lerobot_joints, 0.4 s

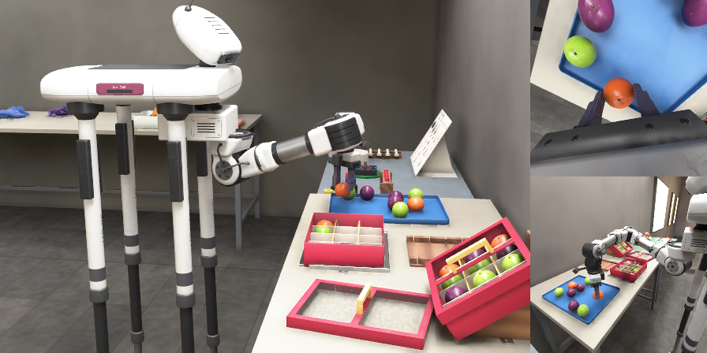R joints 21 109 -86 116 -71 85 49, 571 275 930, 0 0 -100, 72 -70 0, 51. Torso joints 572. Base. Camera 595 -1858 1481, -13 96 -24, 99 14 -1
{"j1.pos": 20.7, "j2.pos": 109.2, "j3.pos": -86.1, "j4.pos": 116.0, "j5.pos": -70.9, "j6.pos": 84.8, "j7.pos": 49.3, "grip.pos": 46, "t1.pos": 571.7, "forward.pos": 0.0, "left.pos": 0.0, "turn_left.pos": 0.0}

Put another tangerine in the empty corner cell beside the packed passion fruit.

{"j1.pos": 31.8, "j2.pos": 107.8, "j3.pos": -75.2, "j4.pos": 121.1, "j5.pos": -67.1, "j6.pos": 92.7, "j7.pos": 46.9, "grip.pos": 44, "t1.pos": 573.0, "forward.pos": 0.1, "left.pos": -0.2, "turn_left.pos": 0.0}
